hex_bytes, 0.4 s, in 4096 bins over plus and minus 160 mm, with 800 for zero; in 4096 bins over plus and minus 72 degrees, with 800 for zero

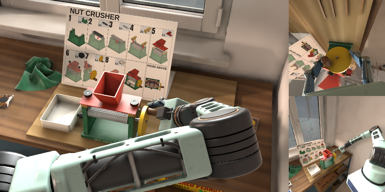R 14 835 742, -50 69 52, -24 46 -85, 99. Base. Camera 948, 0 70 72, 100 0 0

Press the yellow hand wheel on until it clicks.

80F8007F57FD7FD8005FD800800800
